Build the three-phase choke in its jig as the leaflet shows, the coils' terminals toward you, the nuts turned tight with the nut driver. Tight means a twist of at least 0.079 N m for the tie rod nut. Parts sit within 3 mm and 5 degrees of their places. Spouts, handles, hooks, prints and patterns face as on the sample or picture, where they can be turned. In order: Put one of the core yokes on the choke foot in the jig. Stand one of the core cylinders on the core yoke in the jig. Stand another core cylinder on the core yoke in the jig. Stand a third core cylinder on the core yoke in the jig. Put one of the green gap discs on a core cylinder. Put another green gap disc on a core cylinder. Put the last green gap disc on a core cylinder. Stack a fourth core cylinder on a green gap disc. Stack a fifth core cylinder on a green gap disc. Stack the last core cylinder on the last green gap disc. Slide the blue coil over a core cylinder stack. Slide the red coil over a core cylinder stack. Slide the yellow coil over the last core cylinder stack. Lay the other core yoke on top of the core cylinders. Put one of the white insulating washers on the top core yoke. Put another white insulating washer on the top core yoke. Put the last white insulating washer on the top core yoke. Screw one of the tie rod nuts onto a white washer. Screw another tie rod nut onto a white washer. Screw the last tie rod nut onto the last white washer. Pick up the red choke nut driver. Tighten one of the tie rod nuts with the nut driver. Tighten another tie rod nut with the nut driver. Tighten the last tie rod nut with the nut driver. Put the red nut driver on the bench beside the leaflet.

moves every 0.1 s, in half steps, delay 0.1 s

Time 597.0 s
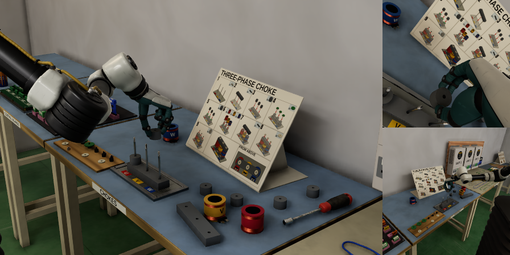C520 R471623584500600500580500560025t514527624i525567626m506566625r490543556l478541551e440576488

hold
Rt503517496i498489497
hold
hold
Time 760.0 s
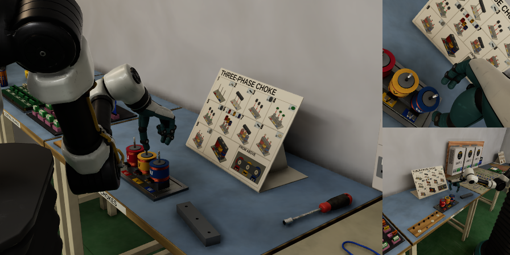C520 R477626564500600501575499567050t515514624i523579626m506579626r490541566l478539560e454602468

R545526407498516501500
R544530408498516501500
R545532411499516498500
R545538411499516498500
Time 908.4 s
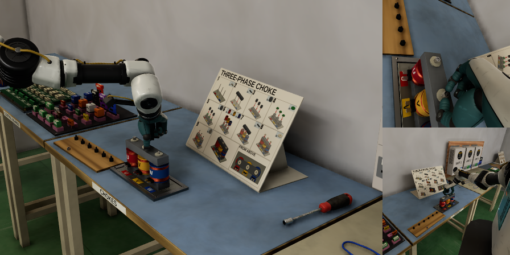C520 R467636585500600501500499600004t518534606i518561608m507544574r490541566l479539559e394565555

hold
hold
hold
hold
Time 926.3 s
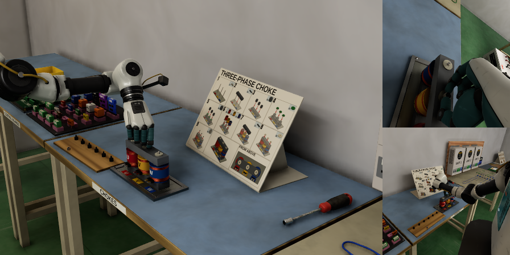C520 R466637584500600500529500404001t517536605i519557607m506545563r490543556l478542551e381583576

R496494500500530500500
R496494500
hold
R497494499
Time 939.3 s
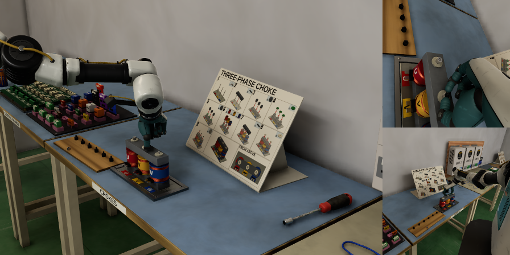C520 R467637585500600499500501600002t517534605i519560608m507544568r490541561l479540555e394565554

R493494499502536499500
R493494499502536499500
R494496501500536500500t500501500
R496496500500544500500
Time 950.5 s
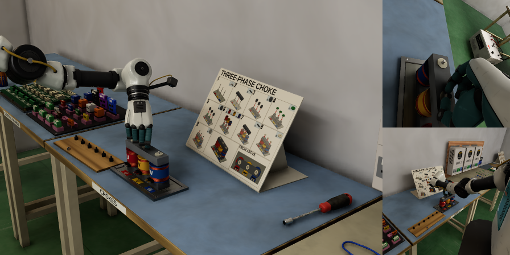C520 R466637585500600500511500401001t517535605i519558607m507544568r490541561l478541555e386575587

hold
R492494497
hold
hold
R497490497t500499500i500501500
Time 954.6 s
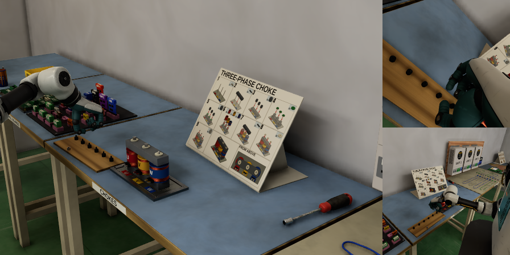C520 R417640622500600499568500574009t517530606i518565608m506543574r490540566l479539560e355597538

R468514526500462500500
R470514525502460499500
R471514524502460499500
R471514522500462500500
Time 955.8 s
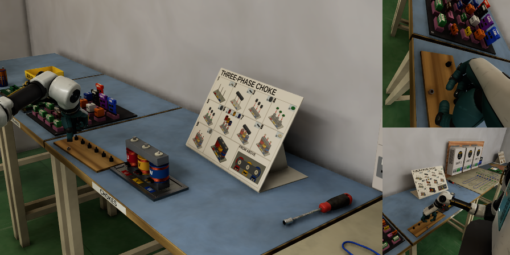C520 R400650635500600500489500599009t517530606i518565608m506543574r490540566l479539560e355601549

R487506510500478500500
hold
R497498499500498500500
hold
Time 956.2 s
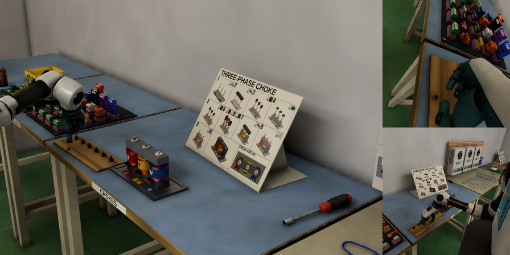C520 R398651637500600500475500597009t517530606i518565608m506543574r490540566l479539560e355601553

hold
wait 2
R501498502
hold
R501498502
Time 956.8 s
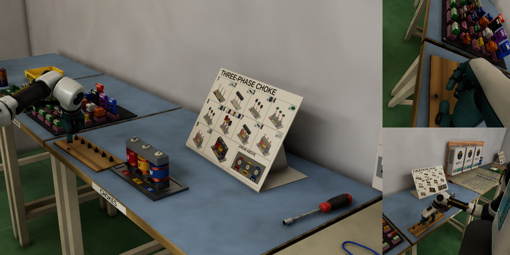C520 R398652636500600500475500597009t517530606i518565608m506543574r490540566l479539560e355601553

hold
hold
hold
R492502506500488500500
R487504510500478500500
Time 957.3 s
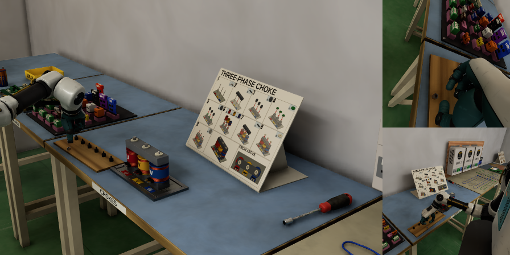C520 R399652637500600500475500597009t517530606i518565608m506543574r490540566l479539560e356601554

R489502509500482500500
R495500504
hold
hold
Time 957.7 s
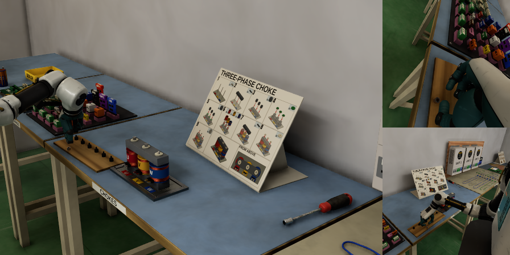C520 R397653638500600500465500594009t517530606i518565608m506543574r490540566l479539560e356602557

R499510498
R499524498500502500500
R499530498
R497526499
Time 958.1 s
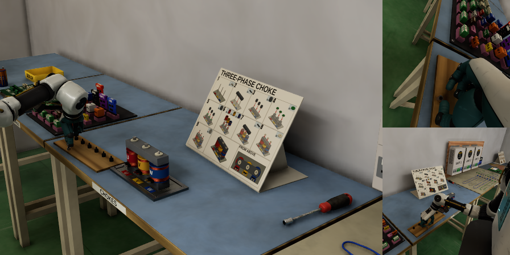C520 R397656638500600500466500594009t517530606i518565608m506543574r490540566l479539560e355602557

R498520501
R498514501
hold
hold
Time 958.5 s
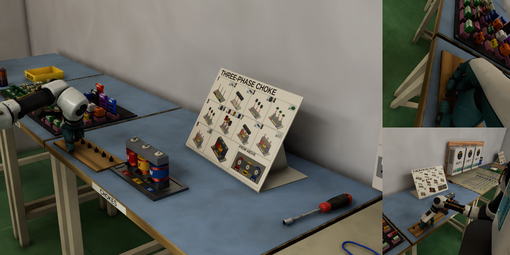C520 R397661638500600500466500594009t517530606i518564608m506543574r490540566l479539560e354603559

hold
Rt500505500i500495500
hold
Ri500495500
Ri500495500
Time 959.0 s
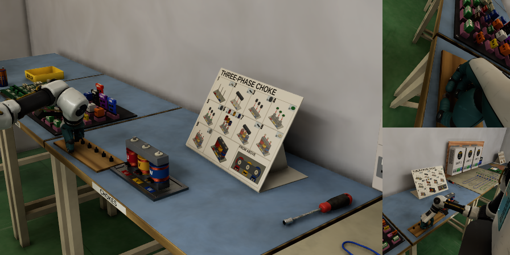C520 R397661638500600500466500594002t517534606i518560608m506543574r490540566l479539560e354603559

Rt500501500i500495500
Rt500501500i500495500
Rt500499499i500499499
Rt501501498i501498498m500500499r500500499l500500499
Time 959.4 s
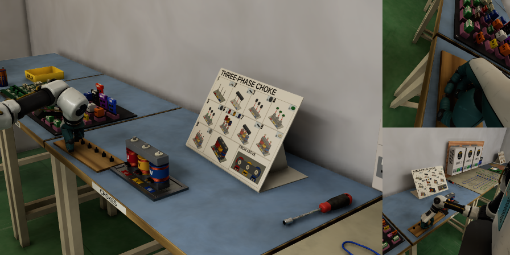C520 R397661638500600500466500594000t517534607i518556608m506543574r490540566l479539560e354603559

Rt501503498i501498498m500500497r500500497l500500497
Ri501497499
Rt500503499i500497499m500500497r500500497l501500497
Rm500500497r500500497
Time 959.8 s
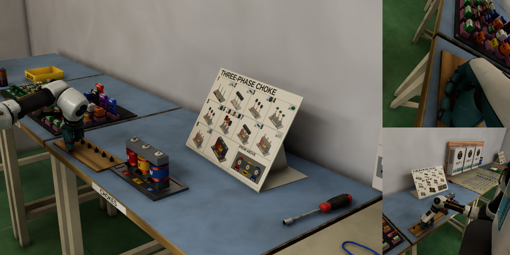C520 R397661637500600500466500594000t518535605i519556607m506543571r491540563l479539557e354603559

Rt500503499i500497499m500500497l500500498
Rm500500497r500500497l500500498
Rm500500497l500501498
hold
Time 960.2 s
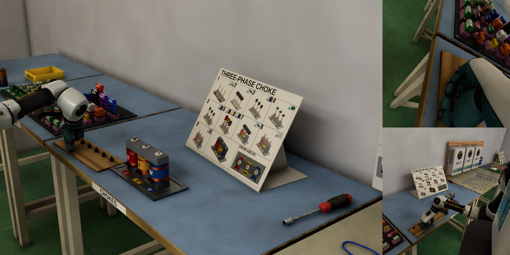C520 R397661637500600500466500594000t517535606i519556608m506544567r491540560l479539554e354603559

Rt501504499i501496499m500501498r499501499l500501499
hold
hold
R498492501i500496498r500501499l500501499
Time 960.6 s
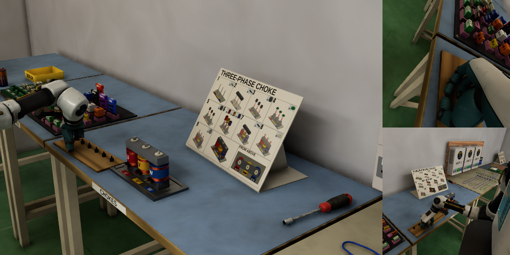C520 R397661638500600500466500594000t518535606i519555608m506545565r490541559l479541553e354603559

R498484501
R498474501
R498466501
R498466501
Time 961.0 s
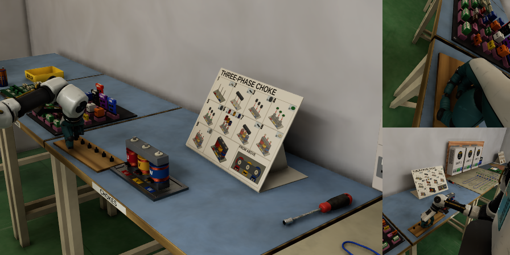C520 R397657638500600500466500594000t518535606i519555608m506545565r490541558l478542552e355602558

R498472501
R498482501
hold
hold
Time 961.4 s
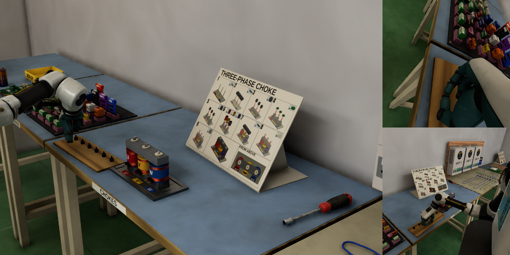C520 R397653638500600500466500594000t518535606i519555608m506545565r490541558l478542552e356601556

hold
R510482498500506500500
R523462494500514500500
R542440490500520500500
R557428485500522500500
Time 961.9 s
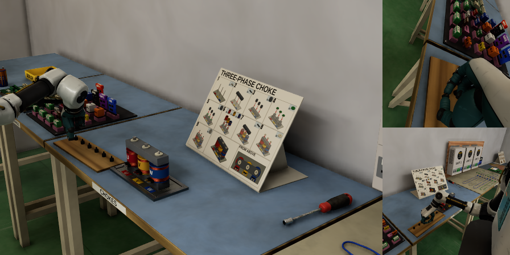C520 R401648637500600500472500596000t518535606i519555608m506545565r490541558l478542552e360599553

R569420482499524498500
R573420482500526500500
R575424481500528500500
R571434483500526500500
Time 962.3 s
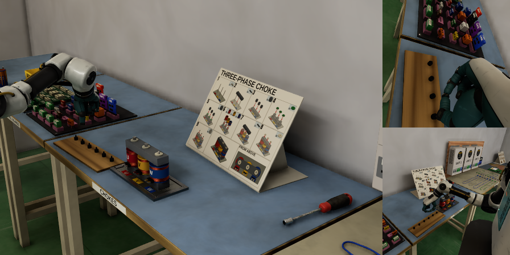C520 R416632633500600500490500599000t518535606i519555608m506545565r490541558l478542552e373588546

R555452486500524500500
R538468492500520500500
R520484495
hold
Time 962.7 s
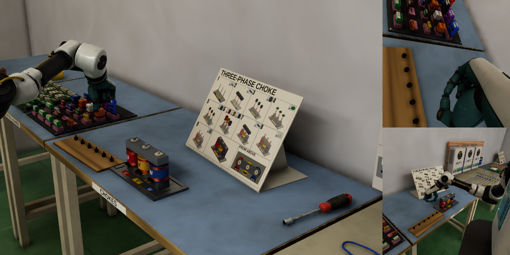C520 R426624630499600500504500600000t518535606i519555608m506545565r490541558l478542552e378583544

hold
R496498502499500498500
hold
hold
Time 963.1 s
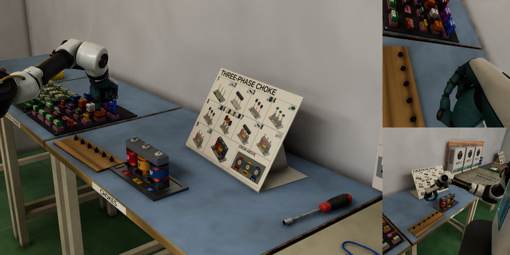C520 R427623630500600500506500600000t518535606i519555608m506545565r490541558l478542552e378583544

B501500499
B504497491
B511491475
B519484458
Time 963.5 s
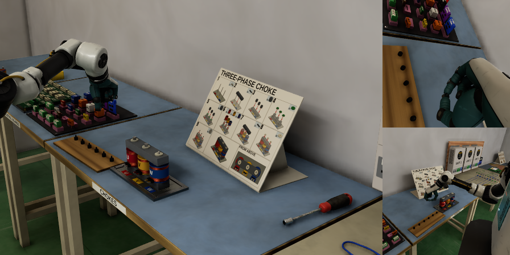C520 R427623629500600500507500600000t518535606i519555608m506545565r490541558l478542552e378583543

B525479445
B529476437
B531474433
B529476435
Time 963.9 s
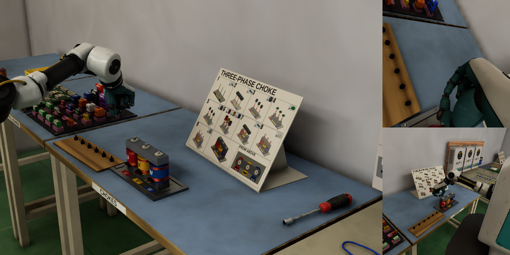C520 R448624606500600500524500597000t518535606i519555608m506545565r490541558l478542552e384583529

B525479442
Rt500503499i501496497r500501499 B520484456
B513490472
hold
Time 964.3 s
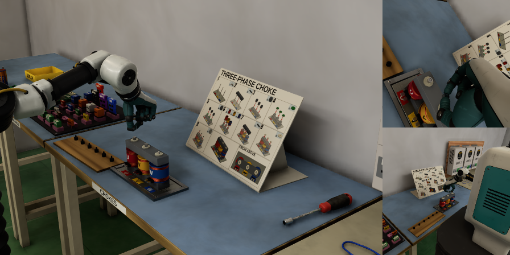C520 R460624585500600500538500593000t518535606i519555608m506545565r490542558l478542552e385583520

hold
hold
hold
hold
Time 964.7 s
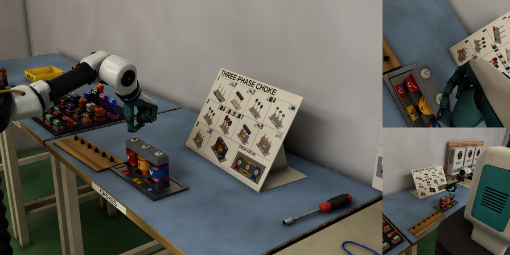C520 R460623583500600500540500592000t518535606i519555608m506545565r490542557l478542552e385583518

hold
R513498494
R524498485
R539506475
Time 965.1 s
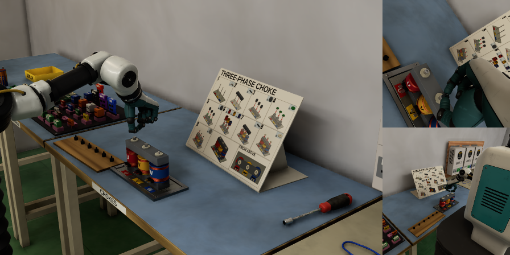C520 R462624582500600500540500592000t518535606i519555608m506545565r490542557l478542552e386583519

R551514468
R555524466
R551526468
R539524475500500500500
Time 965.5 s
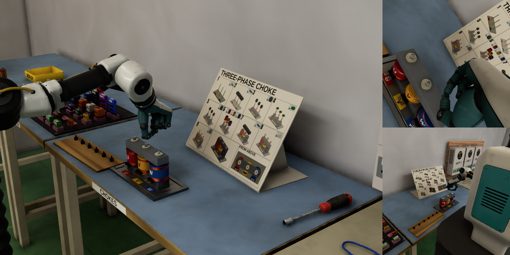C520 R474628575500600500540500592000t518535606i519555608m506545565r490542557l478542552e392581525

R524516485
R510506493
hold
hold
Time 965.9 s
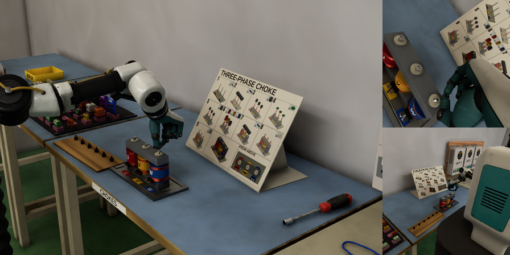C520 R479631572499600500540500592000t518535606i519555608m506545565r490542557l478542552e394581528

hold
hold
R498498501
R496502500
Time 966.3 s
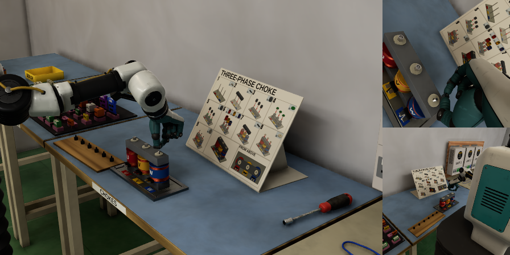C520 R479631572500600500540500592000t518535606i519555608m506545565r490542557l478542552e394581529

R488508497
R485510496
R490508498
R496506502
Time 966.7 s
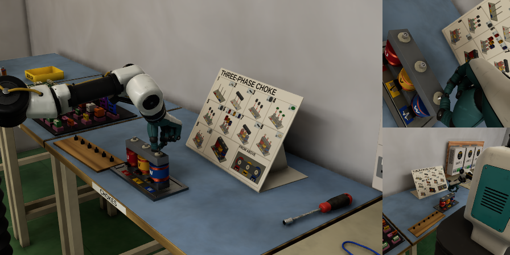C520 R477634571500600500540500592000t518535606i519555608m506545565r490542557l478542552e393582527

R499504503
R498502501
R498504501
R496504502
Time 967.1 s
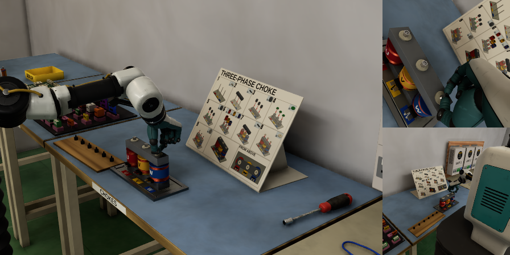C520 R477635571500600500540500592000t518535606i519555607m506545565r490542557l478542552e393582528

hold
hold
R497498499500534500500
R498498496500568500500
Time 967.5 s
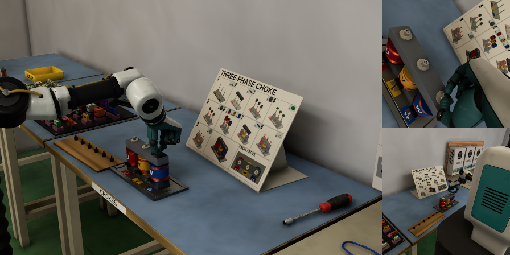C520 R477636571500600500547500588000t518534607i519555607m506545565r490542557l478542552e391583527

R497498497500584500500
R497498497500586500500
R497498497500588500500
R497498497499594498500
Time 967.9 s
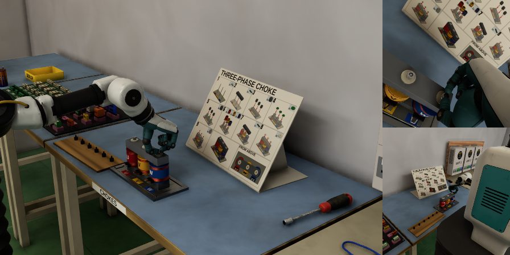C520 R477636571499600500585500553001t517534607i519555607m506545565r490542557l478542552e384588525

R497498497497602499500
R495498498497606499500
R495498498497606499500
R494498501498606501500
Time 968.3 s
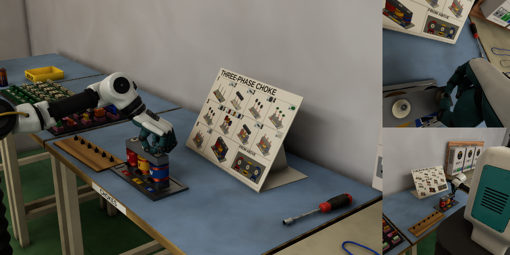C520 R476636570500600501596500473000t518534607i519555607m506545565r490542557l478542552e379598544

R494498501498606501500
R495498502497606499500
R495496504497606499500
R498496505498606501500i500498499
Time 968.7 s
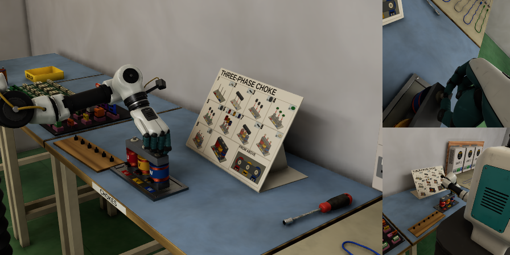C520 R475636570500600500559500419000t516535606i519554607m506545565r490542557l478542552e383597560

R498496505500604500500
R498496505500592500500
R499496503498578501500
R499496503499568503500
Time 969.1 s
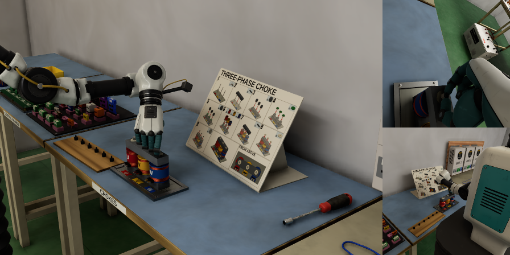C520 R474636571500600500487500401000t516535606i519555607m506545565r490542557l478542552e399582577

R498494501501544502500
hold
Rt503504498i501497499
hold
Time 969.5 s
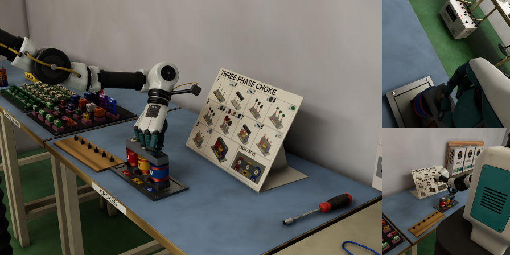C520 R474636571499600500468500405000t516535606i519555607m506545565r490542557l478542552e404575581

R499496498t502504498i500498499
Rt501501500i500499500
Rt500499500i500501500
Rt500497501i500503500
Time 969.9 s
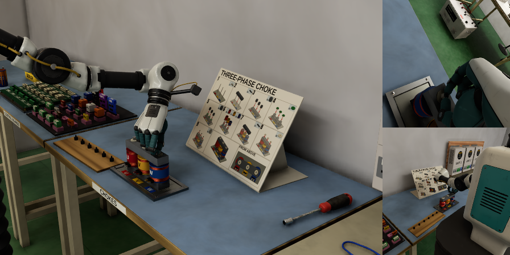C520 R474636571499600500468500405001t516534606i519555608m506545565r490542557l478542552e404574581

Rt500497500
hold
R497496499500498500500
R497496499500476500500i499502500
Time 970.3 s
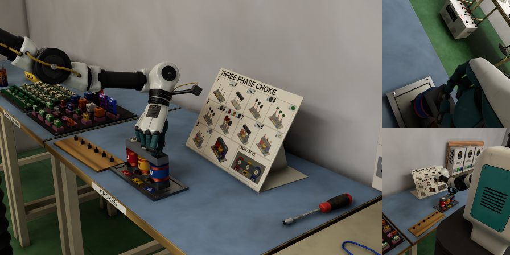C520 R475636571499600500469500405005t516531607i519558607m506545565r490542557l478542552e404574581

R497496499500448500500t501502500m500499504r500499502l500498502
R495496498500432500500m500499505r500500504l500498503
R497496497502418499500i500501500m500500503r500499503l500499502
R498498496502410499500m500500502l500500502
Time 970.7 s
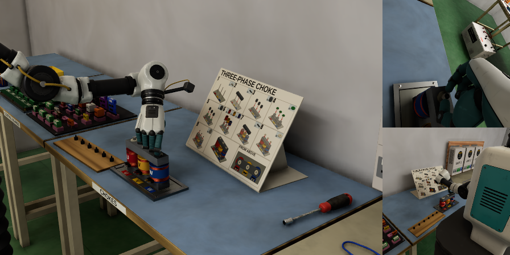C520 R475636571499600500506500400004t517532607i518560608m506543569r490542560l478540554e397585576

R500496496500406500500m500500502r500500502l501500502
R501496497500404500500r500500502
R502496499502404499500m500500502r500500502l501500502
R503496501502402499500t500501499
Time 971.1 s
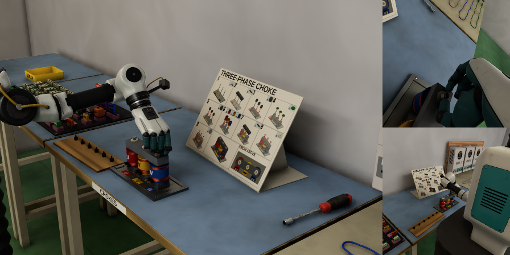C520 R475636570499600500567501426005t517532607i518561608m506543571r490541562l479540557e385597562

R503496501502402499500r500499501
R503496501502404499500t501502499
R503496503502404499500t500501500
R502496505502404499500
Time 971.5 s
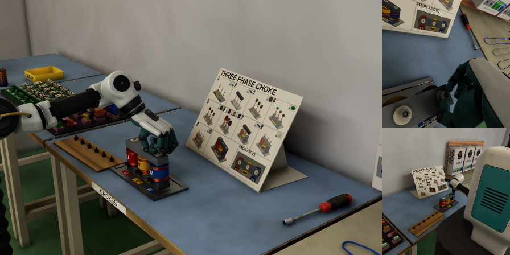C520 R476636570499600499599500487004t517533606i518561608m506543572r490540563l479540558e379598543

R502496505502404499500
R502496504503408501500
R503496503503412501500
R502496504503414501500
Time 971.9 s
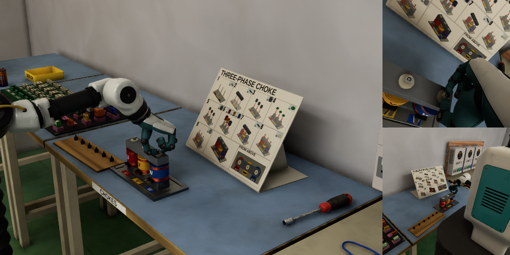C520 R476636571500600499581501559003t517534606i518561608m506543572r490540563l479540558e384589525

R502496504503416501500m500500501r500500501l500499501
R500496504501418502500m500500502r500500502
R501494506503432501500l500500501
R498494505503462501500l500500501
